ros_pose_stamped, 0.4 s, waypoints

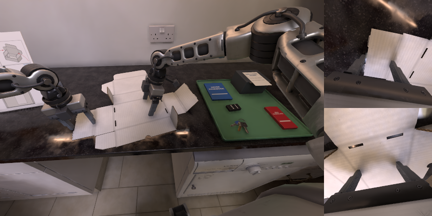R 507 -63 17, -1 32 -95, -100 -5 0, 100. L 474 205 15, 1 -5 -100, 5 -100 5, 70. Base. Head -15 46. Camera 114 -21 395, 67 -18 -72, -26 -96 0
right_pose: {position: {x: 0.5072, y: -0.0632, z: 0.0171}, orientation: {x: -0.716, y: 0.680, z: 0.116, w: 0.111}}
right_gripper: {position: 0.0997}
left_pose: {position: {x: 0.4741, y: 0.2052, z: 0.0145}, orientation: {x: 0.999, y: 0.024, z: 0.004, w: 0.027}}
left_gripper: {position: 0.0702}
base: {forward: 0.0000, left: 0.0000, turn_left: 0.000}
head: {pan: -0.267, tilt: 0.801}

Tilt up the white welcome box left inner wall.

right_pose: {position: {x: 0.5070, y: -0.0638, z: -0.0018}, orientation: {x: -0.718, y: 0.679, z: 0.112, w: 0.110}}
left_pose: {position: {x: 0.4766, y: 0.1952, z: 0.0304}, orientation: {x: 0.999, y: 0.024, z: 0.003, w: 0.038}}
left_gripper: {position: 0.0697}
base: {forward: 0.0001, left: 0.0000, turn_left: 0.000}
head: {pan: -0.265, tilt: 0.800}
